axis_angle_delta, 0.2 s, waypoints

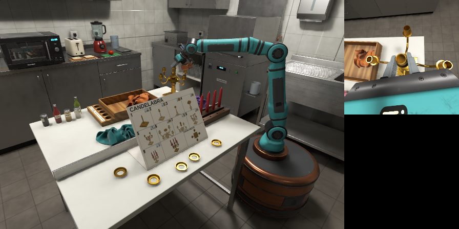R 846 273 258, 68 1 -73, 2 -100 0, 28. Base. Camera -71 1541 663, 52 -71 -47, -80 -60 2

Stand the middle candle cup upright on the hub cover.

position: 0.0 0.0 -0.3; rotation: -1.00 -0.01 0.02 0.5; gripper: 0.0
base: 0.0 0.0 0.0
